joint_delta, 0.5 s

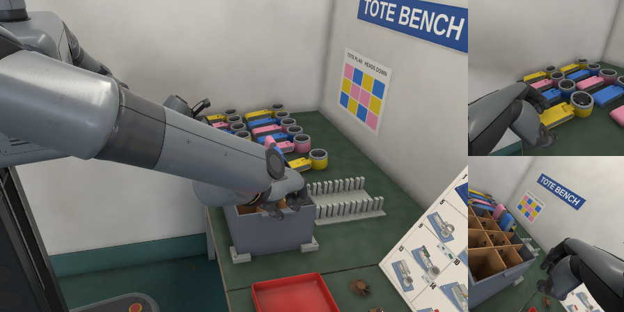R joints 16 116 -44 119 -118 -2 -140, 489 -329 964, 33 11 -94, 89 29 35, 18, tips 17 29 123, 25 64 124, 6 64 124, -13 41 66. L joints 17 55 -59 120 -3 -94 155, 509 245 844, 52 -11 -85, -20 -98 0, 44, tips 17 -16 124, 26 -77 125, 6 -77 124, -13 -40 66. Torso joints 673. Base. Camera 205 -813 1403, 29 81 -50, 94 -34 -1

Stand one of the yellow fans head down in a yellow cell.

R508498491499506500491499t500500500i500500500m500500500r500500499 L485513502485504523505501t500500500i500500500m500500500r500500500 T501 B500500500
